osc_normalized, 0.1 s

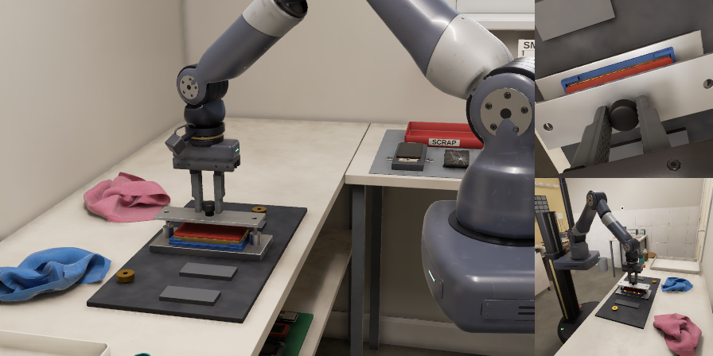R 525 -254 94, 0 0 -100, 98 -18 0, 27. Base. Camera 323 979 557, 7 -95 -32, -100 -7 -2

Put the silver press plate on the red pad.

[0.001, -0.003, -0.019, 0.000, 0.000, 0.000, 0.68, 0.000, 0.000, 0.000]
